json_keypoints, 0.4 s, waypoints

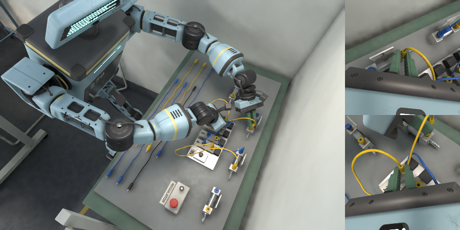R 672 112 76, 39 55 -73, 82 -57 0, 11. L 787 149 77, 52 -44 -73, -64 -77 1, 11. Base. Camera 719 -430 939, -26 44 -86, 87 49 -1
{"right": {"points": [625.1, 44.9, 163.8, 659.3, 120.5, 75.7, 685.0, 102.5, 75.8]}, "left": {"points": [724.7, 202.2, 165.2, 776.7, 137.3, 77.3, 796.5, 160.8, 77.0]}, "base": [0.0, 0.0, 0.000]}

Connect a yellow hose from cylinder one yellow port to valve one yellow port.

{"right": {"points": [624.3, 45.2, 168.8, 663.0, 117.1, 80.3, 679.6, 105.4, 80.4]}, "left": {"points": [724.8, 201.5, 168.6, 780.2, 141.4, 80.2, 793.1, 156.7, 80.0]}, "base": [-0.3, -0.1, 0.000]}
